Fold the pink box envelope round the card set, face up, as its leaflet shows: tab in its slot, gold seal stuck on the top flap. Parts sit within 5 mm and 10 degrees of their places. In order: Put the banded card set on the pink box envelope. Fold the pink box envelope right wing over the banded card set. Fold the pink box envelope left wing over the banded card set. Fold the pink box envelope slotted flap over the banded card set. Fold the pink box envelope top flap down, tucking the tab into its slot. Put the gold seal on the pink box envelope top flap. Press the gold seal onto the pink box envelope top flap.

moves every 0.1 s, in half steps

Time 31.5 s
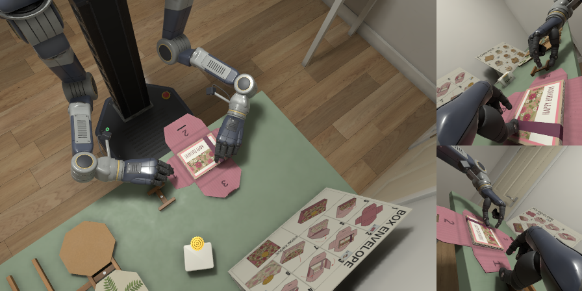C568 R482734321557582502582443502015t515526624i515568625m506544575r490541566l479539559e411723387 L524735337484586452526551582010t516469623i515432625m506457574r490460566l478461560e484719429

Lt498518503
Lt498519503
R500502500 Lt498520503
R502512502
R506518504500498500500 Lt497521502
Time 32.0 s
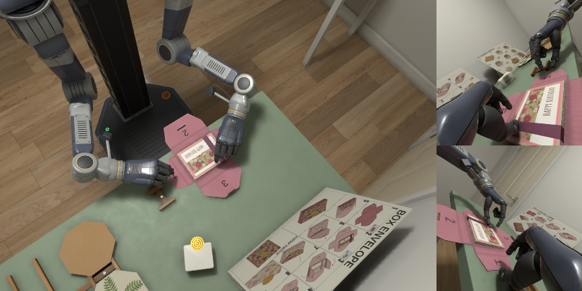C568 R482736321557582502582443503015t515526624i515568625m506544575r490541566l479539559e411723387 L523735337484586452526551582011t515470624i515432625m506457574r490460566l478461560e484719428

R507514507 Lt497522502
R507506507
R507502507 Lt497523501
R507500507 Lt498523501
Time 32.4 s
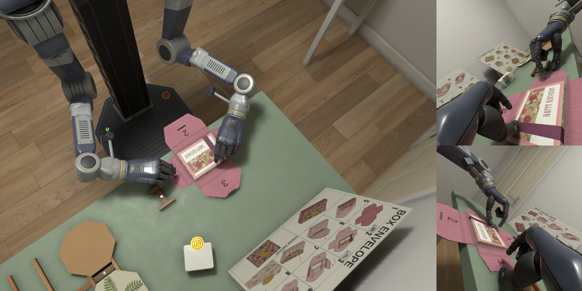C568 R484737322557582502582443503014t514527624i515568625m506544575r490541566l479539559e410723387 L523735337484586452526551582012t515471624i515432625m506457574r490460566l478461560e484719428

R506500504t501499501 Lt498524501
R506500504
R504496502 Lt498524501
R504494502 Lt498524501
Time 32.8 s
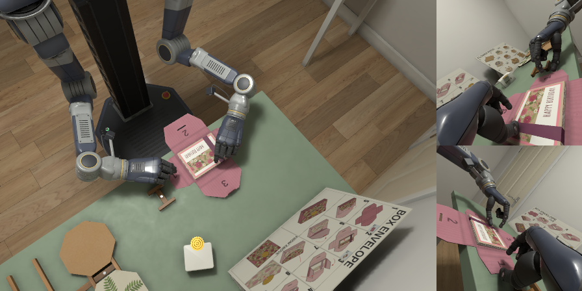C568 R484736322557582502582443503015t514525625i515568625m506544575r490541566l479539559e410723388 L523735337484586452526551582013t515472624i515432625m506457574r490460566l478461560e484719428

R504490502t502500500 Lt498525501
R504488504 Lt498525502
R504486504
R504486504t503502500
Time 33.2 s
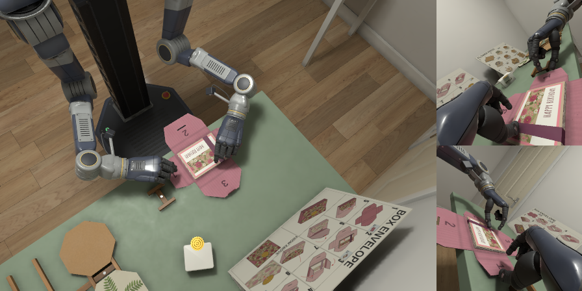C568 R485734323557582502582443503017t514524625i515568625m506544575r490541566l479539559e410723387 L523734337484586452526551582013t515473624i515432625m506457574r490460566l478461560e484719428

R506486504
R507486507t504503499
R509486509t504504499
R509488509t504505499 Lt499525501
